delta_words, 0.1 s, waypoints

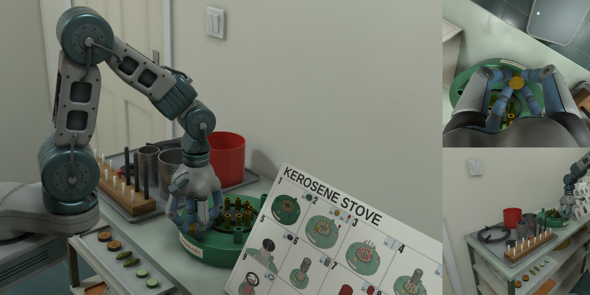R -47 675 1108, 0 100 0, -33 0 94, 30, tips 0 -25 158, 26 0 157, 0 24 158, -22 0 158. Camera 752, 1 40 92, 100 -2 0

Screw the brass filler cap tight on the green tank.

R right 0 cw 26 close 18t500511496i488500495m500484494r511500494
